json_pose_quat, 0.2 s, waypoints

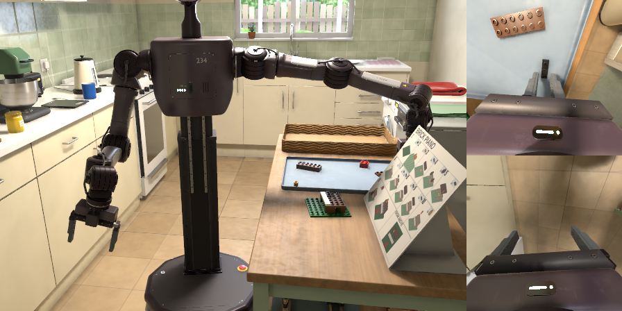R 528 -302 -16, -1 -27 -96, 8 96 -27, 110. L 251 778 50, 0 0 -100, 16 99 0, 23. Base. Camera 1653 50 623, -94 6 -33, 6 100 -2
{"right": {"position": [0.528, -0.302, -0.016], "rotation": [0.002, -0.039, -0.990, 0.135], "gripper": 0.110}, "left": {"position": [0.251, 0.778, 0.050], "rotation": [0.000, -0.082, -0.997, 0.001], "gripper": 0.023}, "base": [0.000, 0.000, 0.000]}

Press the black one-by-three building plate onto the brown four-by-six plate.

{"right": {"position": [0.529, -0.302, -0.016], "rotation": [0.001, -0.039, -0.990, 0.134]}, "left": {"position": [0.252, 0.778, 0.037]}}
